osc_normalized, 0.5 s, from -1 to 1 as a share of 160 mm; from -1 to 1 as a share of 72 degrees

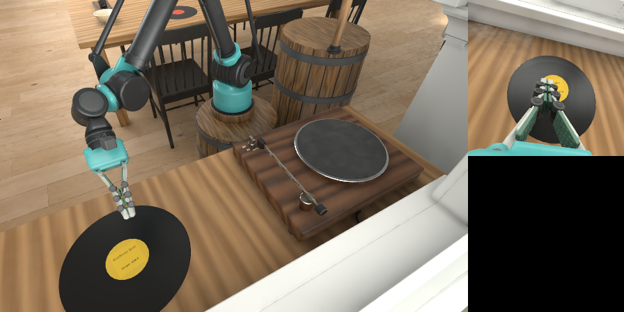R 727 431 105, 0 79 -61, 100 0 0, 0. Camera 671 844 630, -33 -62 -72, -88 47 0

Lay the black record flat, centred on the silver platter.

[0.213, -0.083, -0.305, 0.003, 0.003, 0.003, 1.00]
